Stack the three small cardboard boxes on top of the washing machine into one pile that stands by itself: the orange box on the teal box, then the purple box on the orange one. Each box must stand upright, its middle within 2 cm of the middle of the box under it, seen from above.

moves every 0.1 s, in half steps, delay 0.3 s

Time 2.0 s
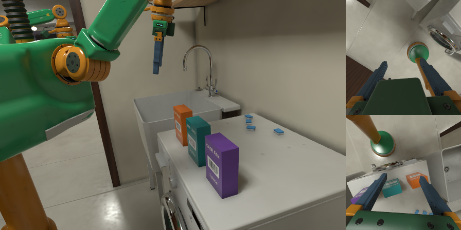C520 R487524426479596517516486598080e490470364 L389526480500600499588500452080e349478451

R517518532504538508500
R517518534504536508500e510512516
R517518534502536508500e512514518
R517518534502538508500
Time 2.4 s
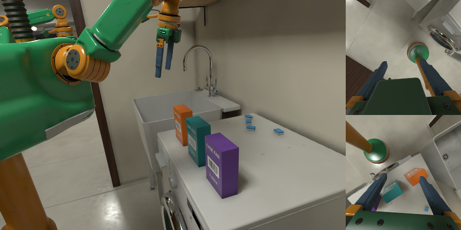C520 R490528432479595523541488590080e493472368 L389526480500600499588500452080e349478451

R517518532504538506500
R519518532504536506500e508514518
R517516532502536508500e509516520
R519516532502538508500e505512522
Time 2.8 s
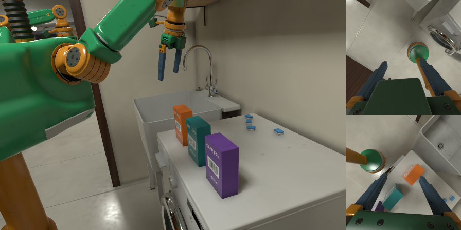C520 R494532440480594529565490576080e494474372 L389526480500600499588500452080e349478451

R519518534504538508500e505514522
R519518534504536508500e505514522
R517516530502534506500e503512524
R517516528502534506500e503514522
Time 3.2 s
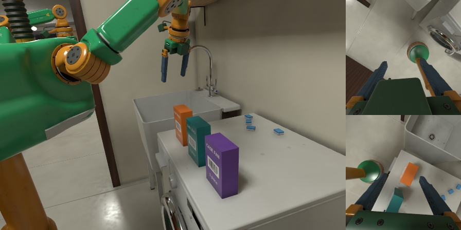C520 R499537449483592536585496552080e496477377 L389526480500600499588500452080e349478451

R513512524502528506500e502512518
R510508516502520504500e502508514
R506504508502512502500
R500502502502504500500
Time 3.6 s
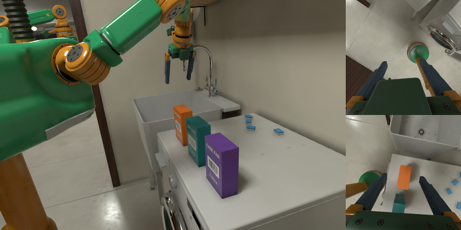C520 R502540455486591539594500533080e496480382 L389526480500600499588500452080e349478451

R498500498
hold
hold
hold
